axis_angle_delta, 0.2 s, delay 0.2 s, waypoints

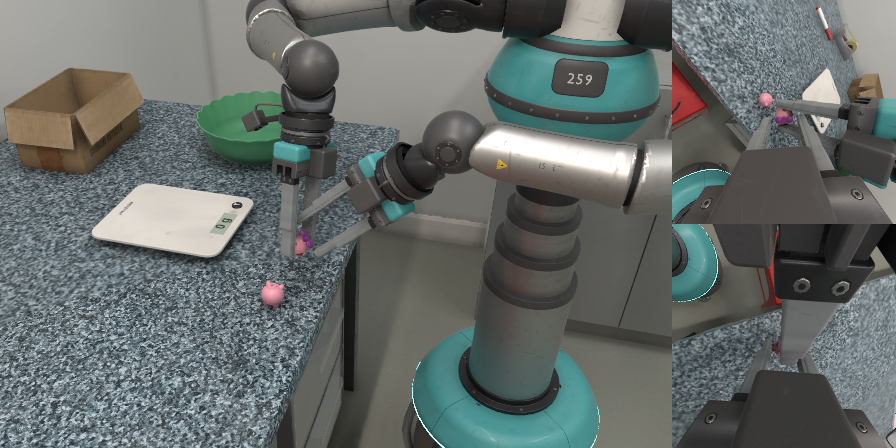R 275 -329 851, 28 -1 -96, 90 -34 27, 33. L 281 -303 877, -5 -72 -69, -41 -61 67, 39. Camera 932 -99 1350, -80 -22 -56, -26 97 0

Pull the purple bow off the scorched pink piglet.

right position: 0.0 0.0 0.1; gripper: 0.0
left position: -0.2 -0.8 -0.8; rotation: -0.21 0.58 0.79 1.1
